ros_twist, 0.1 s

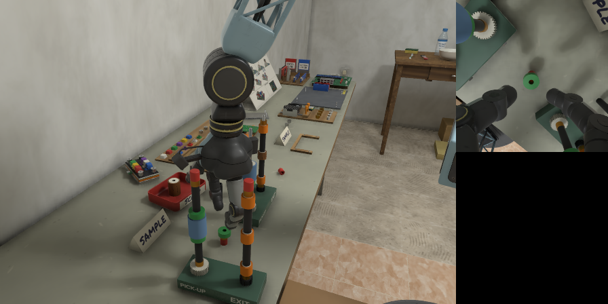R 516 362 90, 5 -3 -100, 86 -51 6, 38, tips 0 -32 176, 30 123 158, 0 29 178, -30 124 157. Camera 180 830 499, 51 -74 -43, -82 -57 0

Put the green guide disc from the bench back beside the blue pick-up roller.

twist: {linear: {x: 0.001, y: -0.001, z: -0.036}, angular: {x: 0.00, y: 0.00, z: 0.00}}
gripper: {position: 0.038}
thumb: {thumb_x: 0.000, thumb_y: 0.000, thumb_z: 0.000}
index: {index_x: 0.000, index_y: 0.000, index_z: 0.000}
middle: {middle_x: 0.000, middle_y: 0.000, middle_z: 0.000}
ring: {ring_x: 0.000, ring_y: 0.000, ring_z: 0.000}
